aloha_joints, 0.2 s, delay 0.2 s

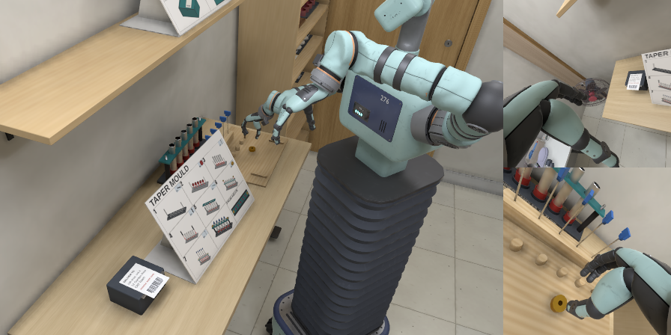R joints -44 34 15 128 30 -83 93, 155 -508 94, 0 0 -100, 44 -90 0, 39, tips 13 13 104, 20 65 105, 5 65 105. L joints 123 64 -86 108 122 -96 100, 438 114 552, 0 0 -100, -100 0 0, 81, tips 13 10 103, 18 -89 104, 3 -90 105. Torso joints 430. Base. Camera 949 743 1067, -43 -67 -61, -86 51 5
[2.142, 1.114, -1.493, 1.892, 2.127, -1.667, 1.753, 1.00, 0.013, 0.010, 0.103, 0.018, -0.089, 0.104, 0.003, -0.090, 0.105, -0.771, 0.601, 0.264, 2.227, 0.522, -1.453, 1.626, 0.49, 0.013, 0.013, 0.104, 0.020, 0.065, 0.105, 0.005, 0.065, 0.105, 0.430, 0.000, 0.000, 0.000]

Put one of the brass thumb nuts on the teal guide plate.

[2.143, 1.114, -1.493, 1.893, 2.127, -1.667, 1.754, 1.00, 0.013, 0.010, 0.103, 0.018, -0.089, 0.104, 0.003, -0.090, 0.105, -0.750, 0.564, 0.162, 2.059, 0.343, -1.255, 1.611, 0.49, 0.013, 0.013, 0.104, 0.020, 0.065, 0.105, 0.005, 0.065, 0.105, 0.430, 0.000, 0.000, 0.000]
